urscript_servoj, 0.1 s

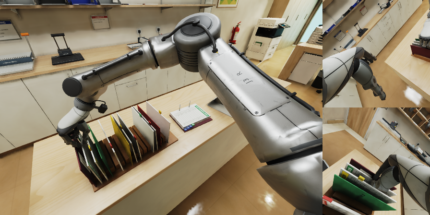R joints 109 21 -95 90 137 -39 -44, 520 199 167, 0 0 -100, -38 93 0, 0, tips 17 40 134, 17 62 135, 7 47 80, -11 44 71. L joints 0 84 45 129 91 -99 36, 429 500 378, 0 0 -100, -100 -1 0, 104, tips 9 10 133, 25 -112 135, 6 -113 135, -11 -113 131. Torso joints 735. Base. Head -14 38. Camera 139 -17 586, 76 -19 -62, -24 -97 0
servoj([1.9043, 0.3695, -1.6595, 1.5726, 2.3942, -0.6759, -0.7686]) # right
rq_move(255) # right
set_thumb([0.017, 0.040, 0.134]) # right
set_index([0.017, 0.062, 0.135]) # right
set_middle([0.007, 0.047, 0.080]) # right
set_ring([-0.011, 0.044, 0.071]) # right
servoj([0.0009, 1.4740, 0.7895, 2.2509, 1.5969, -1.7316, 0.6226]) # left
rq_move(0) # left
set_thumb([0.009, 0.010, 0.133]) # left
set_index([0.025, -0.112, 0.135]) # left
set_middle([0.006, -0.113, 0.135]) # left
set_ring([-0.011, -0.113, 0.131]) # left
set_torso([0.735])
set_base([0.000, 0.000, 0.0000])
set_head([-0.2428, 0.6616])

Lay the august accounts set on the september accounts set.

servoj([1.8918, 0.3704, -1.6701, 1.5782, 2.3862, -0.6634, -0.7758]) # right
rq_move(254) # right
set_thumb([0.016, 0.040, 0.134]) # right
set_ring([-0.011, 0.044, 0.072]) # right
set_base([0.000, 0.000, -0.0001])
